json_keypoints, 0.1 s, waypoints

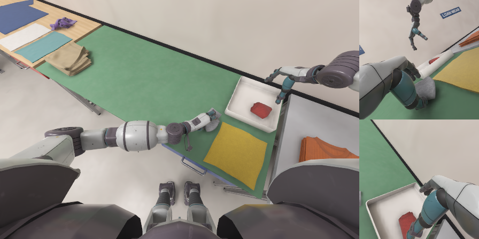R 535 -482 1025, 0 0 -100, 100 1 0, 119, tips 21 -14 152, 30 128 154, 6 130 155. L 432 -174 845, 34 -51 -79, -45 65 -62, 67, tips 21 -16 153, 30 -103 155, 6 -103 155. Base. Head 0 63. Camera 111 0 1513, 45 0 -89, 0 -100 0
{"right": {"points": [534.6, -482.0, 1145.2, 465.5, -482.3, 1025.0, 604.5, -481.4, 1025.4], "thumb": [21.4, -13.6, 151.9], "index": [29.9, 128.5, 154.0], "middle": [5.6, 129.8, 154.7]}, "left": {"points": [391.1, -112.1, 939.9, 413.0, -145.4, 818.7, 451.7, -201.6, 872.1], "thumb": [21.5, -16.0, 153.4], "index": [29.8, -102.8, 154.7], "middle": [5.9, -103.3, 154.6]}, "base": [0.0, 0.0, 0.000], "head": [0.001, 1.099]}

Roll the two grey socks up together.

{"right": {"points": [534.9, -481.7, 1145.1, 465.9, -481.8, 1024.8, 604.9, -481.4, 1025.4], "thumb": [21.4, -12.9, 152.3], "index": [30.0, 128.7, 154.2], "middle": [5.6, 129.4, 154.7]}, "left": {"points": [391.2, -112.1, 938.5, 414.2, -146.9, 818.7, 450.9, -200.1, 869.4], "thumb": [21.6, -17.8, 153.5], "index": [29.8, -98.8, 154.8], "middle": [5.9, -99.5, 154.5]}, "base": [-0.1, 0.0, 0.000]}
